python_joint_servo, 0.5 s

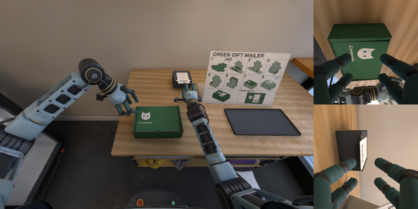R joints 10 4 -13 90 -31 -21 37, 664 -180 897, 99 0 -14, 14 0 99, 28, tips 18 -22 131, 19 22 131, -19 22 131, -19 -22 131. L joints 52 44 -47 111 -100 88 54, 467 109 961, 9 -42 -90, 100 3 9, 44, tips 19 30 131, 19 -30 131, -19 -30 131, -19 30 131. Torso joints 684. Base. Head 0 50. Camera 129 0 1380, 64 0 -77, 0 -100 0
right.servo_j([0.180, 0.063, -0.224, 1.568, -0.546, -0.371, 0.643])
right.gripper.move(0.028)
right.move_thumb(0.018, -0.022, 0.131)
right.move_index(0.019, 0.022, 0.131)
right.move_middle(-0.019, 0.022, 0.131)
right.move_ring(-0.019, -0.022, 0.131)
left.servo_j([0.912, 0.771, -0.820, 1.929, -1.748, 1.539, 0.950])
left.gripper.move(0.044)
left.move_thumb(0.019, 0.030, 0.131)
left.move_index(0.019, -0.030, 0.131)
left.move_middle(-0.019, -0.030, 0.131)
left.move_ring(-0.019, 0.030, 0.131)
torso.move(0.684)
base.move(0.000, 0.000, 0.000)
head.move(-0.001, 0.873)

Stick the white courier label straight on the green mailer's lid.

right.servo_j([0.403, -0.071, -0.094, 1.171, -0.690, -0.185, 0.676])
right.move_thumb(0.019, -0.022, 0.131)
left.servo_j([0.911, 0.773, -0.819, 1.933, -1.747, 1.539, 0.951])
head.move(0.000, 0.871)
